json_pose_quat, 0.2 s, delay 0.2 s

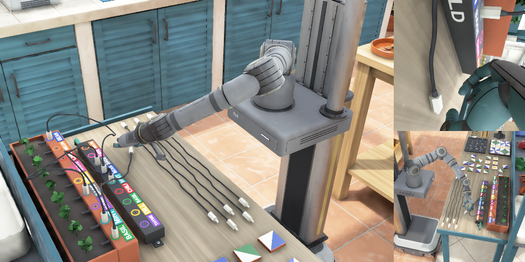R 532 -124 31, -30 -64 -70, 91 -42 -1, 14, tips 14 21 91, 14 58 92, 5 37 63. Base. Camera 954 982 841, -44 -72 -54, -85 52 0
{"arm": {"position": [0.532, -0.124, 0.031], "rotation": [0.206, 0.777, 0.497, -0.327], "gripper": 0.014, "thumb": [0.014, 0.021, 0.091], "index": [0.014, 0.058, 0.092], "middle": [0.005, 0.037, 0.063]}, "base": [0.000, 0.000, 0.000]}

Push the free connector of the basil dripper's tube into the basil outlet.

{"arm": {"position": [0.528, -0.130, 0.002], "rotation": [0.206, 0.776, 0.501, -0.323], "gripper": 0.013, "thumb": [0.014, 0.022, 0.091], "index": [0.014, 0.057, 0.092]}}
